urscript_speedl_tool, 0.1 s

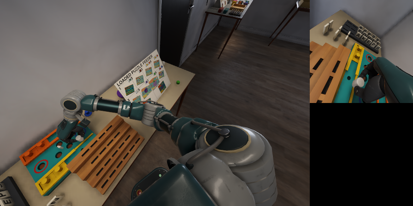R -378 550 179, 1 100 0, -71 1 -70, 10, tips 16 30 124, 16 64 125, 7 45 63, -10 43 56, -22 42 51. Base. Head -34 54. Camera 691, 0 82 58, 100 0 0

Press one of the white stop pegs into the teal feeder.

speedl(in_tool([0.011, 0.115, 0.167, 0.02, 0.03, -0.36]), a=5)
rq_move(255)
set_thumb([0.000, 0.000, 0.000])
set_index([0.000, 0.000, 0.000])
set_middle([0.000, 0.000, 0.000])
set_ring([0.000, 0.000, 0.000])
set_little([0.000, 0.000, 0.000])
set_base([0.000, 0.000, 0.00])
set_head([0.00, 0.00])
